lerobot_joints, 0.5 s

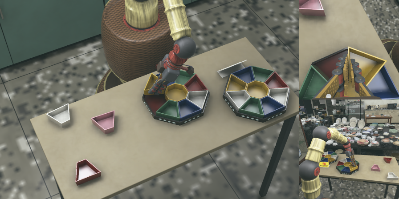R joints 17 10 28 87 -24 66 114, 513 -249 863, -25 -31 -92, -87 49 7, 3. Torso joints 17. Camera 1572 -971 2439, -51 34 -79, 56 83 -1
{"j1.pos": 16.6, "j2.pos": 9.8, "j3.pos": 27.5, "j4.pos": 87.3, "j5.pos": -23.7, "j6.pos": 66.2, "j7.pos": 114.1, "grip.pos": 2, "t1.pos": 17.3}

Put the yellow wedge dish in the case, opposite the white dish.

{"j1.pos": 16.5, "j2.pos": 10.4, "j3.pos": 28.2, "j4.pos": 87.4, "j5.pos": -23.9, "j6.pos": 65.0, "j7.pos": 114.7, "grip.pos": 0, "t1.pos": 17.3}
